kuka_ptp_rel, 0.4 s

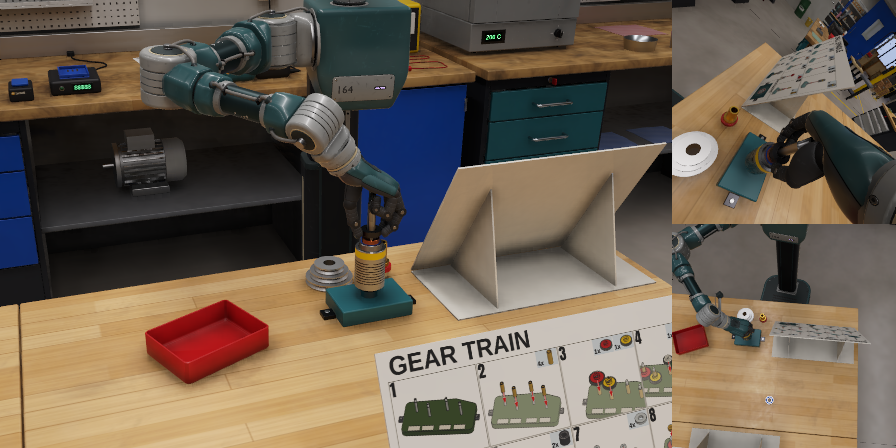R joints 90 44 -94 88 121 -64 -60, 542 -80 1016, 1 0 -100, -11 99 -1, 30, tips 14 25 124, 23 70 125, 6 69 125, -10 43 56, -22 42 51. Torso joints 736. Base. Camera 1737 -421 1583, -89 21 -41, 22 97 1

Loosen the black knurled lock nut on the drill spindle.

PTP_REL {A1 -0.69, A2 -15.15, A3 0.25, A4 -19.89, A5 3.65, A6 -30.70, A7 -43.68}
GRIP(14.1)
SET_thumb({thumb_x -0.1, thumb_y 4.4, thumb_z -1.0})
SET_index({index_x -0.2, index_y -3.0, index_z -0.8})
SET_middle({middle_x -0.4, middle_y -3.1, middle_z -0.9})
SET_torso({t1 3.8})
